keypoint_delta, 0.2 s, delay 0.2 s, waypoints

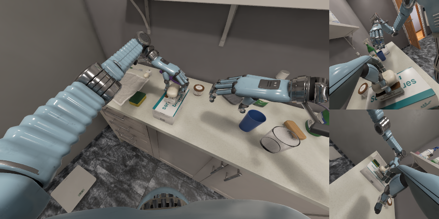R 234 295 282, 8 96 25, -85 -6 52, 92, tips 16 35 127, 25 143 128, 6 143 128, -11 143 123, -28 147 106. L 39 347 426, -2 99 -14, -93 3 36, 52, tips 16 -56 128, 24 -125 127, 6 -125 127, -11 -124 122, -27 -123 106. Camera 1357, 0 76 65, 100 0 0

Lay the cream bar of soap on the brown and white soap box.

R500500500505500497497500501t500500501i500500500m500500500r500500500l500500500 L500507501505499498496500501t500501500i500499500m500499500r500499500l500499500
